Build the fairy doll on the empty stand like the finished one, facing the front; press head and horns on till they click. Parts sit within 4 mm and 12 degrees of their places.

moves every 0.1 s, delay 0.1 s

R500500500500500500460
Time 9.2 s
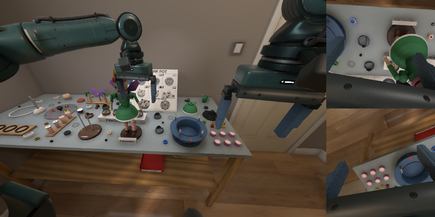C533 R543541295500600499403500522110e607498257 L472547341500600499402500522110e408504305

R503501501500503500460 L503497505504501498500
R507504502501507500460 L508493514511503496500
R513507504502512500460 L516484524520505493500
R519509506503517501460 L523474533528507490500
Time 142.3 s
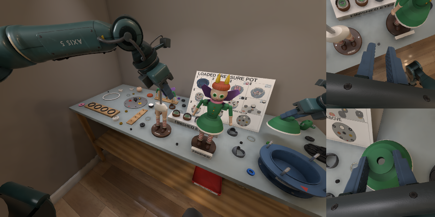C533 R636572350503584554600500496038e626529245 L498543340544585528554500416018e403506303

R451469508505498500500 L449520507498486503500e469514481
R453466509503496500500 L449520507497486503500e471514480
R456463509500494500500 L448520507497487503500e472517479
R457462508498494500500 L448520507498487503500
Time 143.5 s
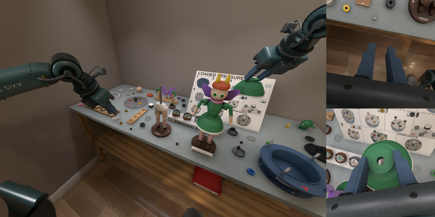C533 R585532358503579562600500496038e613508258 L442565346520591536588499453018e374528280

hold
hold
R500500500 B502505501
B504514502
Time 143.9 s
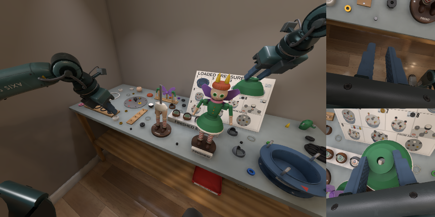C533 R585532358503579562600500496038e613508258 L442565346519591536588500453018e374528281

B507522503
B508525504
B507522504
B504514502
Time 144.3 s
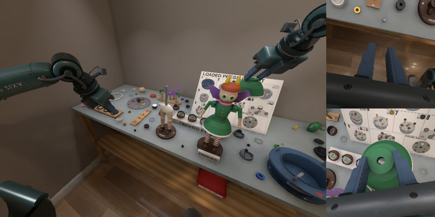C533 R585532358503579562600500496038e613508258 L442565346519591536588500453018e374528281

hold
hold
hold
hold
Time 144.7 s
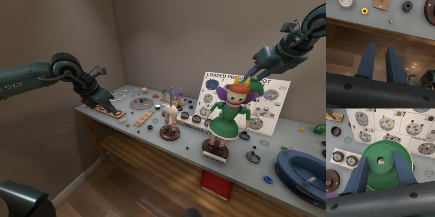C533 R585532358503579562600500496038e613508258 L442565346519591536588500453018e374528281

hold
hold
R492493503499502500500
R482485507499504500500
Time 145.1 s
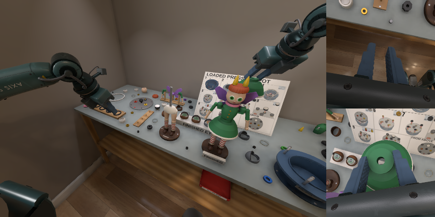C533 R585532358503579561600500495038e613508258 L442565346519591536588500453018e374528281

R470476512498507500500
R463471515497508500500
R456471513496506500500
R451476508495502501500
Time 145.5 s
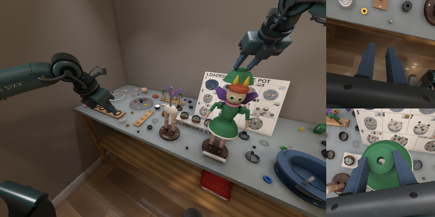C533 R571522363508581558599500486038e602501266 L442565346519591536588500453018e374528281

R448484501494497501500
R445491495493492501500
R443497491493488500500
R443501488494486500500
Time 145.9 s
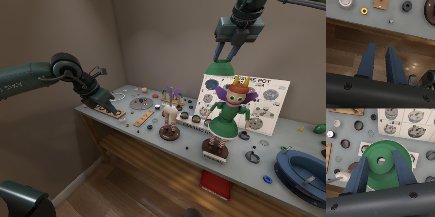C533 R549516363504586550600500492038e585495275 L442565346519591536588500453018e374528281

R444504488497487500500
R445503489501490501500e481494503
R445502492507494501500
R446501494513499501500
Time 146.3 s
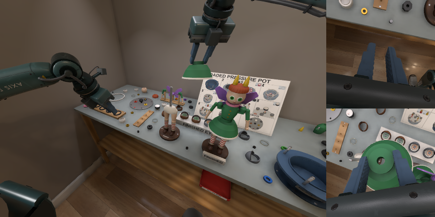C533 R525517358496587549600500509038e576494278 L442565346519591536588500453018e374527281

R446503494514502501500
R446504492512503501500
R447507488508502501500
R450509485503502501500
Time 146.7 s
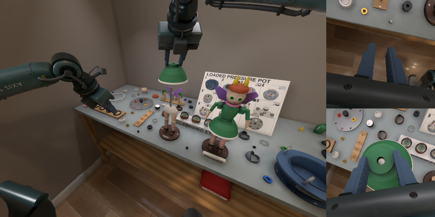C533 R503518355496577564600500506038e567490277 L442565346519591536588500453018e374528281

R460509485500502500500
R471507489
R485504494
R495501498
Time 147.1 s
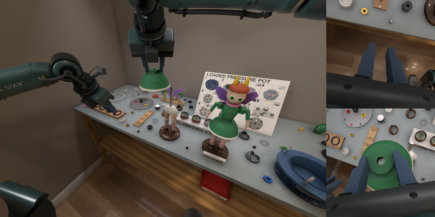C533 R487522350498576565600500504038e555488278 L442565346519591536588500453018e374528281

hold
hold
R508501505
R517502511
R525503516
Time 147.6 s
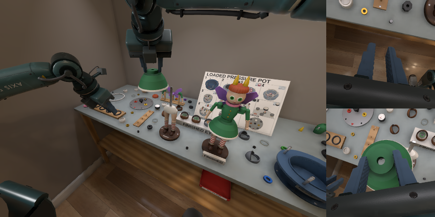C533 R488522350498576565600500504038e555489278 L442565346519591536588500453018e374528281

R528503517501500501500
R530503518
R529504518501500500500
R521511514
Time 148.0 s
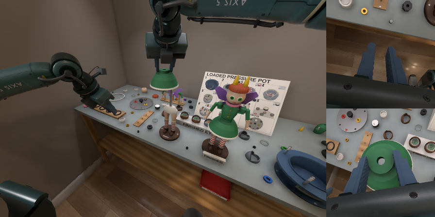C533 R499523357497576565600501504038e563491279 L442565346519591536588500453018e374528281

R512518508501501500500
R506523503
R502524501
R500522500
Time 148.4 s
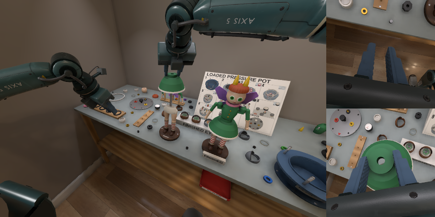C533 R505530361497575566600500503038e568494281 L442565346519591536588500453018e374528281

R500517500
R500510500
hold
hold
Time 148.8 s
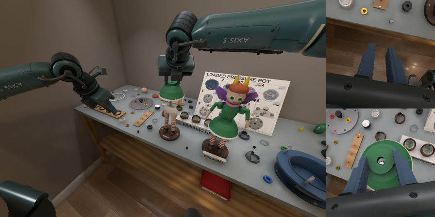C533 R505538361497575566600500503038e569496282 L442565346519591536588500453018e374528281

hold
hold
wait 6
R499502500500499499500
R499504500
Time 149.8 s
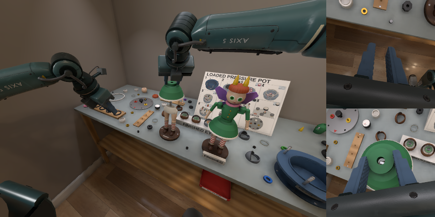C533 R505537361497575566600500504038e569496282 L442565346519591536588500453018e374528281

R500506500
R500505500
R501504500
R500504500
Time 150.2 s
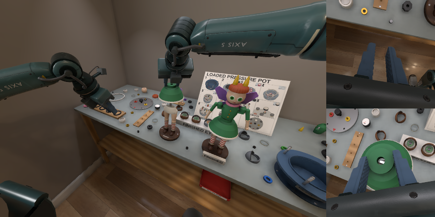C533 R505540361497575566600500504038e569497282 L442565346519591536588500453018e374528281

hold
hold
hold
hold
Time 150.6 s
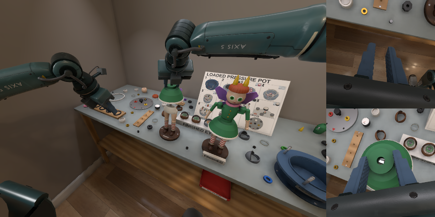C533 R505540361497575566600500504038e569497283 L442565346519591536588500453018e374528281

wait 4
R500504500
R500512500
R500522500500500501500
R500532500
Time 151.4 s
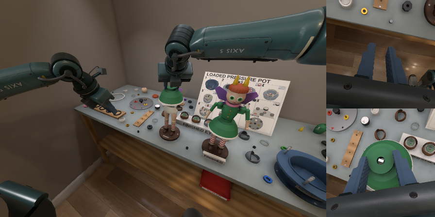C533 R505544361497575566600500504038e569498283 L442565346519591536588500453018e374528281

R500537500
R500539501
R500533501
R500521500
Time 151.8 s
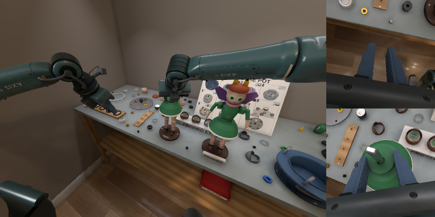C533 R505559362497575566600500505038e570503286 L442565346519591536588500453018e374528281

R500509500
R500503500
hold
hold
R500500500500500500513
